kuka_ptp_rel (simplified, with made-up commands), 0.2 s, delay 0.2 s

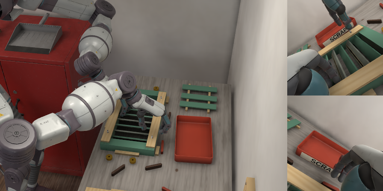R joints 87 37 -81 104 36 -73 68, 747 -58 98, 0 -1 -100, 100 6 -1, 50, tips 21 23 153, 34 93 155, 9 94 155. L joints 72 43 -82 128 19 -90 86, 551 63 47, 0 0 -100, -100 -6 0, 44, tips 22 -26 153, 34 -89 155, 9 -92 154. Torso joints 496. Base. Camera 986 -1156 1167, -19 76 -63, 97 24 -1

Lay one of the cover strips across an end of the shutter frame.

R: GRIP(50.4)
L: GRIP(30.8)
L: SET_thumb({thumb_x 0.1, thumb_y -2.2, thumb_z 0.0})
L: SET_index({index_x 0.0, index_y 2.5, index_z 0.0})
L: SET_middle({middle_x -0.3, middle_y 2.7, middle_z 0.1})
